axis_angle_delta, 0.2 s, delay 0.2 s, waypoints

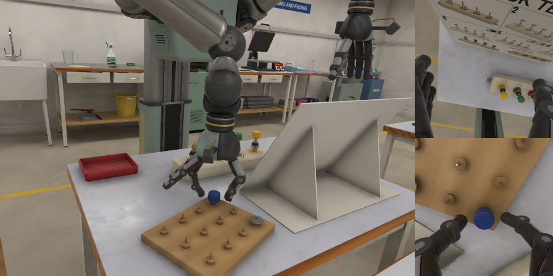R 567 -309 49, 0 1 -100, -78 -63 -1, 44, tips 0 -31 145, 23 104 128, 0 30 146, -23 104 128. L 621 94 312, 0 0 -100, 0 -100 0, 126, tips 0 76 145, 23 -74 147, 0 -74 147, -23 -74 147. Base. Camera 982 -713 357, -71 63 -30, 65 76 7

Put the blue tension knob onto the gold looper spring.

right position: 0.0 0.0 -0.4; rotation: 0.32 -0.94 -0.04 0.1; gripper: 4.3; thumb: 0.0 0.0 0.0; index: 0.0 0.0 0.0; middle: 0.0 0.0 0.0; ring: 0.0 0.0 0.0
left position: 0.0 0.0 0.0; rotation: -0.66 -0.75 0.06 0.1
base: 0.0 0.0 0.0
